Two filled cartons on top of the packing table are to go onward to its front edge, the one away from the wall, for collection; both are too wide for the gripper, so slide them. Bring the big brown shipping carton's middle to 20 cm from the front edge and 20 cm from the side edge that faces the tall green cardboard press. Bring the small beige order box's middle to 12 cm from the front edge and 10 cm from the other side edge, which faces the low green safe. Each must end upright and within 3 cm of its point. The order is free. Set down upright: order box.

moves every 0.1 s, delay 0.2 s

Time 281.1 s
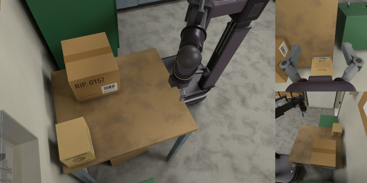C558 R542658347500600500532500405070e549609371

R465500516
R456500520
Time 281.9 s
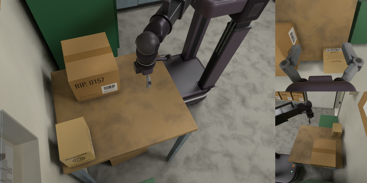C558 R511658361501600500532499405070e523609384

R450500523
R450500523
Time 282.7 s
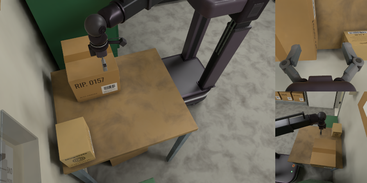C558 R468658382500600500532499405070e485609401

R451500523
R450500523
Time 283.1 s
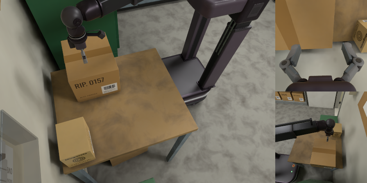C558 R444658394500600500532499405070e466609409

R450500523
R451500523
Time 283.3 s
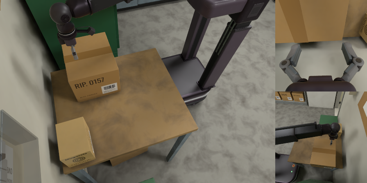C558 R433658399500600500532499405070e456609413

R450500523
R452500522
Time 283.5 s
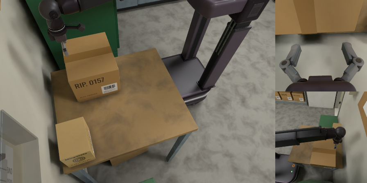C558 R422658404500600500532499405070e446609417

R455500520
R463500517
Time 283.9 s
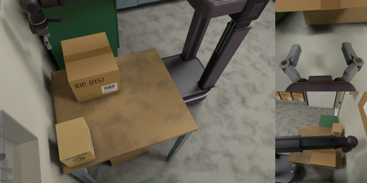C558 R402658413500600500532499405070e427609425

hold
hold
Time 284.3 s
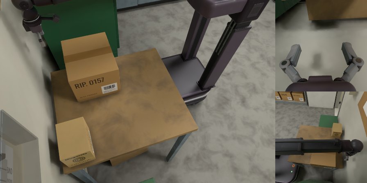C558 R397658416500600500532500405070e419609428

hold
R500504500e500504499
R500510500e500510499
R500517500e500517500
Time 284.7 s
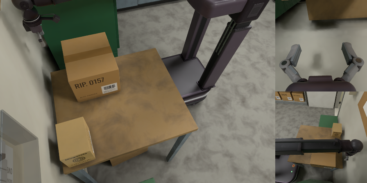C558 R397658416500600500532500405070e419609428

R500523500e500521500
R500528500e500522500
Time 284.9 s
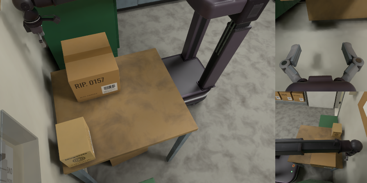C558 R397659416500600500532500405070e419611428

R500530500e499522500
R500528500e500522500
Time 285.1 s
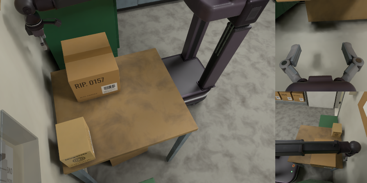C558 R397665416500600500532500405070e419616428

R500529500e500522500
R500529500e500522499
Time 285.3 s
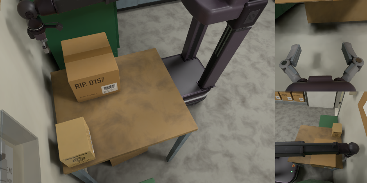C558 R397670416500600500532500405070e419621428

R500528500e500522500
R500529500e500522500
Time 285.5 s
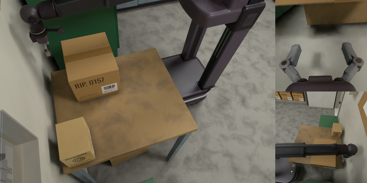C558 R397675416500600500532500405070e419626428

R500529500e499522500
R500529500e500522500
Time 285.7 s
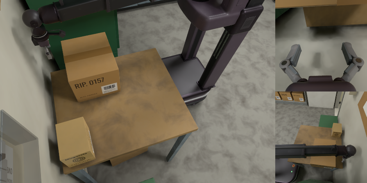C558 R397679416500600500532500405070e419631428

R500528500e499522500
R500523500e499522500
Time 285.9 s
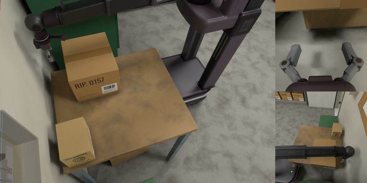C558 R397684416500600500532500405070e419636428

R500516500e499516500
hold
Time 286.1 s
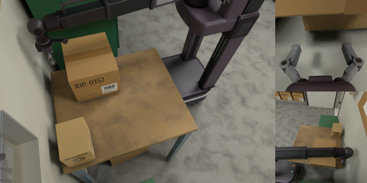C558 R397690416500600500532500405070e419641428

hold
R500499500
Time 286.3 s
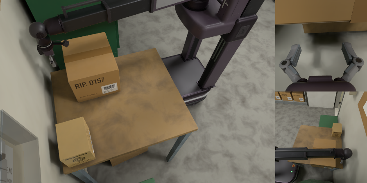C558 R397693416500600500532500405070e419645428

hold
hold
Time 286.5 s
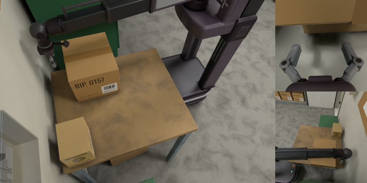C558 R397694416500600500532500405070e419645428

R508500502
R516500504
R524500505
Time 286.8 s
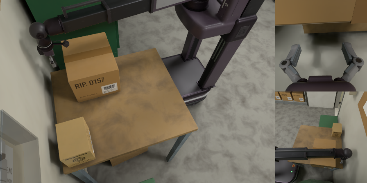C558 R397694416500600500532500405070e419645428

R528500504
R526500502
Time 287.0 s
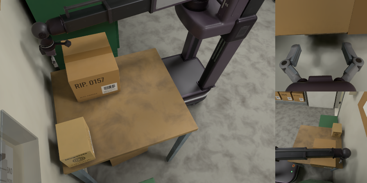C558 R400694417500600500532500405070e423645429

R523500500
R526500499
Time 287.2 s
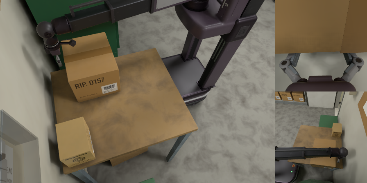C558 R406694418500600500532500405070e429645430

R533500499
R538500499501501500500
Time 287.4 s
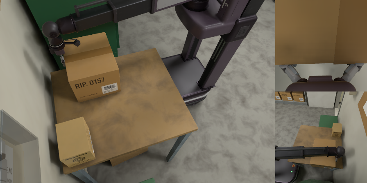C558 R411694418500600500532500405070e433645430

R539500499
R540500498500500500500
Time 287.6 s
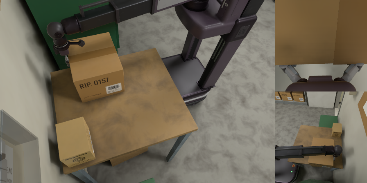C558 R417694417500600500532500405070e439645430

R541499498
R541499499
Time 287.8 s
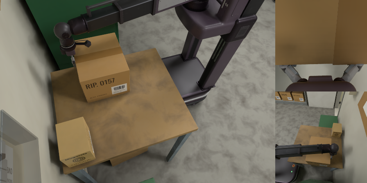C558 R425694417500600500531501405070e447645430

R540499499
R540500499
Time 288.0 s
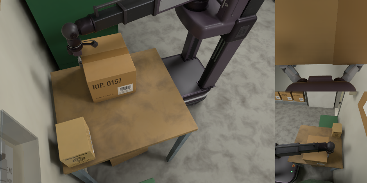C558 R433694417500600500531500405070e455645430

R539500499
R540500499
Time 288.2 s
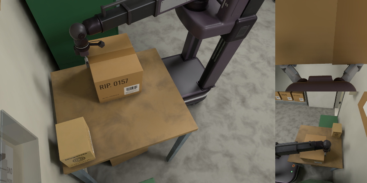C558 R442694416500600500531500405070e463645430

R540499499
R540499499
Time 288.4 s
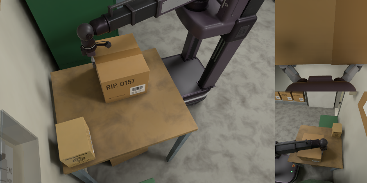C558 R447694416500600500531500405070e470645430

R538500499
R532500499
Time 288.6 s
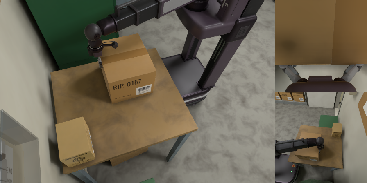C558 R458694416500600500531500405070e478645431

R524500499
R513500499
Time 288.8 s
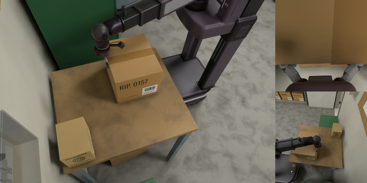C558 R466694415500600500531500405070e486645431

hold
hold
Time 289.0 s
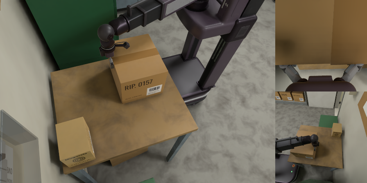C558 R471694415500600500531500405070e490645431

R497499492
R493499483499500501500
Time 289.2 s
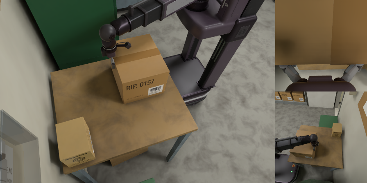C558 R472694415500600500531500405070e491645431

R485500471498500503500
R480500462498500504500
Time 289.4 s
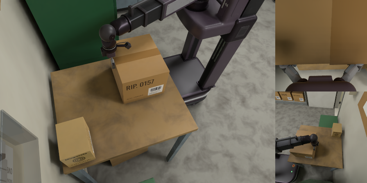C558 R471694414500600500531500405070e491645430

R476500455499500505500
R475500452498500506500
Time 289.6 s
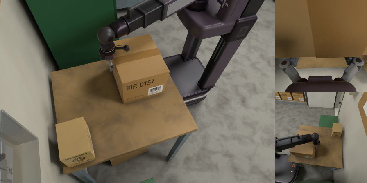C558 R469694408498600499531500405070e489645425

R475499450498500506500
R475499451498500505500
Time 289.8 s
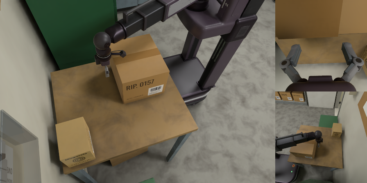C558 R463694399495600498531500405070e485645417

R475499451498500505500
R475499451498500505500
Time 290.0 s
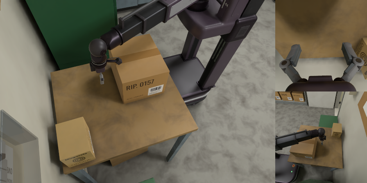C558 R458694388490599497531500405070e481645407

R475498450498500506500
R475497450498500506500
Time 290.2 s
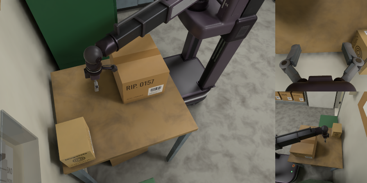C558 R454693380488599496531500405070e477645398

R475497451497500505500
R476498451497500505500
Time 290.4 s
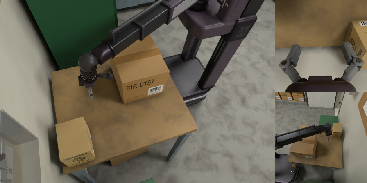C558 R447693366482598495531500405070e473645388

R475498451498500506500
R475497451498500506500
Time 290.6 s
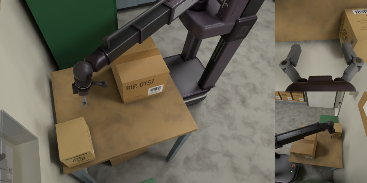C558 R441693356479597493531500405070e468645378

R476497452498500505500
R476496452498500505500
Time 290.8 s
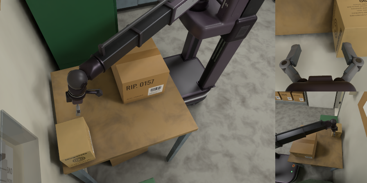C558 R436692345475596492531500405070e464645369

R475496452498500505500
R476497454498500505500
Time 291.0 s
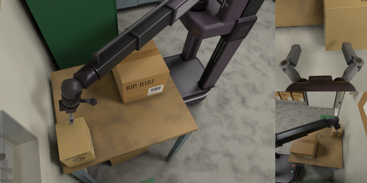C558 R430692335471595490531500405070e461645359

R481497461498499505500
R485497469499499504500
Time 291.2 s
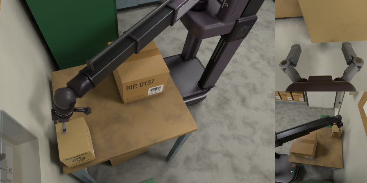C558 R426691327468594490531500405070e456645350

R489497479499500503500
R492498485
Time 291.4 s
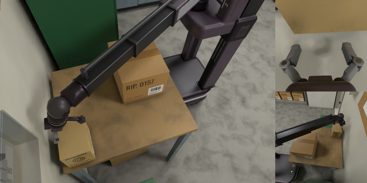C558 R420691315464593488531500405070e453645341

R496499492
hold
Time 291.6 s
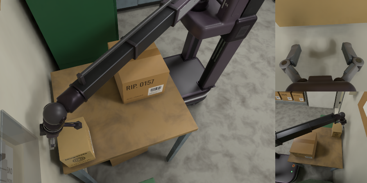C558 R418690310462592488531500405070e451645337

hold
hold
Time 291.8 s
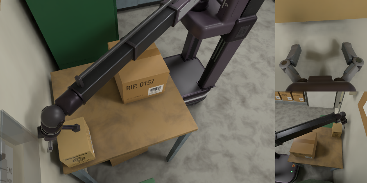C558 R417690308462592488531500405070e451645335

hold
hold
hold
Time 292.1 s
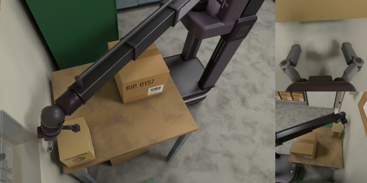C558 R417690308462592487531500405070e451645335

hold
R500502500
R500508500e500509501
R500517500e500516501
R500524500e499522500
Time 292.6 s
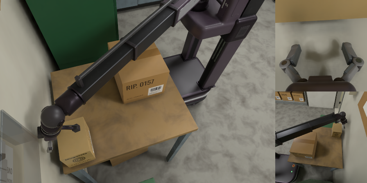C558 R417690308462592487531500405070e451645335

R500526500e499523500
R500523500e500522501
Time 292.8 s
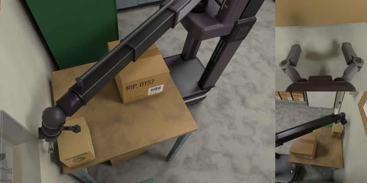C558 R417693308462592487531500405070e451649335

R500517500e501518501
hold
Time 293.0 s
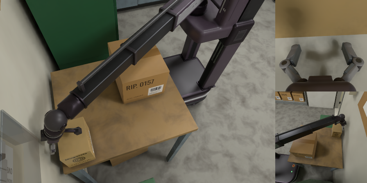C558 R417699308462592488531500405070e450654335

hold
hold
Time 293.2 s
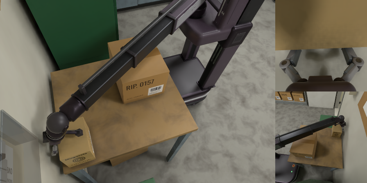C558 R417703308462592487531500405070e451658335

hold
hold
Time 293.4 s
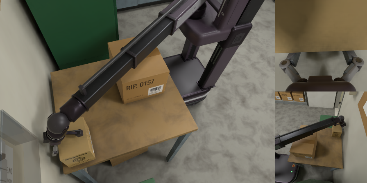C558 R417703308462592487531500405070e451658335

R506500503
R514500505499499501500
R522499508
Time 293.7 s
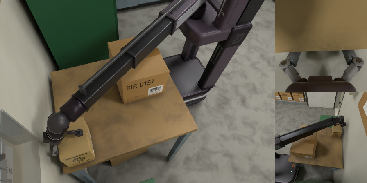C558 R417703308462592487531500405070e451658335

R528500510500500500500
R533500512
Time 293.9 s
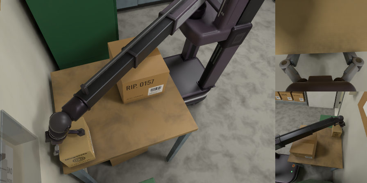C558 R419703309461591487532500405070e453659336

R535500512
R535500513
